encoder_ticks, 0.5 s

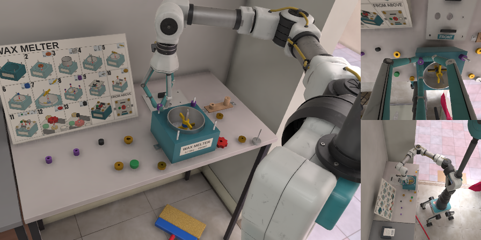R joints 94 53 -91 95 -90 89 4, 541 -232 123, 0 0 -100, -79 -62 0, 12, tips 0 -13 199, 11 6 199, -10 6 200. Torso joints 316. Base. Camera 0 390 753, 45 -63 -64, -74 -66 13
3114,2653,1010,3130,1020,3058,2091,12,0,-13,199,11,6,199,-10,6,200,316,0,0,2048

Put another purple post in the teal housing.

3095,2652,1006,3129,1007,3038,2091,16,0,-15,199,13,7,199,-12,7,200,316,0,0,2048
